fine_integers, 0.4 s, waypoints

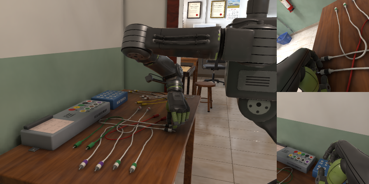R 463 -124 213, 28 58 -76, 92 6 38, 13, tips 17 27 107, 17 67 108, 6 43 75, -10 40 66, -21 39 60. L 277 73 0, 7 4 -100, 46 -89 -1, 13, tips 17 -27 106, 18 -67 108, 6 -43 75, -10 -40 66, -21 -39 60. Base. Camera 133 888 333, 31 -92 -23, -95 -32 1
46313,-12403,21316,-17851,-21609,-9954,1266,1698,2739,10659,1720,6660,10819,617,4349,7465,-989,4017,6632,-2144,3937,5997,27660,7331,23,-30262,-7311,-1297,1274,1716,-2736,10600,1759,-6679,10751,615,-4342,7472,-998,-4027,6645,-2149,-3938,6004,0,0,0

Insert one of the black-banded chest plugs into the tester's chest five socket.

46306,-12390,21317,-17852,-21612,-9953,1248,1705,2775,10672,1686,6668,10819,614,4353,7478,-998,4020,6611,-2121,3939,6010,27663,7345,-573,-30267,-7313,-1290,1241,1720,-2728,10601,1758,-6683,10746,610,-4358,7417,-999,-4028,6656,-2083,-3942,5940,-25,21,1
